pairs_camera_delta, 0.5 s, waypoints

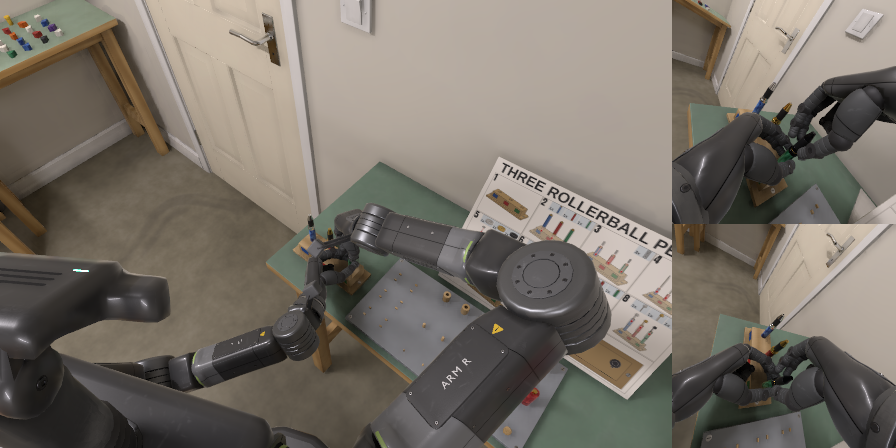R 29 57 923, 5 61 79, -33 -73 59, 18, tips 15 30 124, 24 63 125, 7 63 125, -10 40 66, -21 39 59. L 30 80 957, 81 -25 53, 55 65 -53, 10, tips 15 -33 124, 24 -57 125, 6 -58 126, -10 -43 56, -22 -42 51. Base. Camera 868, -5 -61 -79

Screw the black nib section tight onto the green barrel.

R: position x=+2 y=-3 z=+1 rotation rx=-1.7 ry=-21.2 rz=-27.3 grip=+1 thumb thumb_x=+0 thumb_y=-1 thumb_z=+0 index index_x=+0 index_y=+0 index_z=+0 middle middle_x=+0 middle_y=+0 middle_z=+0 ring ring_x=+0 ring_y=+0 ring_z=-1 little little_x=+0 little_y=+0 little_z=+0 | L: position x=+1 y=+0 z=+0 rotation rx=-0.1 ry=+0.1 rz=+0.0 grip=-10 thumb thumb_x=+0 thumb_y=-11 thumb_z=-3 index index_x=-1 index_y=+5 index_z=-2 middle middle_x=+0 middle_y=+9 middle_z=-4 ring ring_x=+0 ring_y=+1 ring_z=+0 little little_x=+0 little_y=+0 little_z=+0 | base forward=+0 left=+0 turn_left=+0.0
